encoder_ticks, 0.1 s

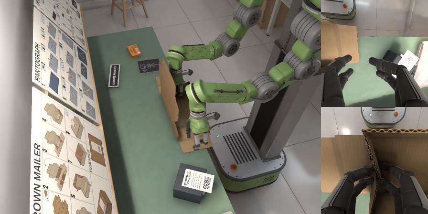R joints -13 7 12 89 129 136 51, 481 -101 813, 1 1 -100, -1 100 1, 0, tips 18 2 142, 18 16 142, -18 7 140, -18 -8 142. L joints 5 -7 59 60 109 143 23, 510 296 918, 0 24 -97, 1 97 24, 40, tips 18 -5 135, 18 -61 146, -18 -61 146, -18 12 142. Torso joints 734. Base. Camera 823 894 1919, -17 -63 -76, -96 27 -1
1897,2125,2187,3055,3515,3601,2633,0,18,2,142,18,16,142,-18,7,140,-18,-8,142,2105,1972,2716,2735,3289,3673,2306,40,18,-5,135,18,-61,146,-18,-61,146,-18,12,142,734,0,0,2048

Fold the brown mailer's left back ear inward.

1895,2128,2171,3047,3532,3573,2656,0,18,11,137,18,7,140,-18,-1,137,-18,1,139,2105,1977,2714,2731,3289,3673,2306,42,18,-20,125,18,-79,140,-18,-79,140,-18,-4,133,733,0,0,2048
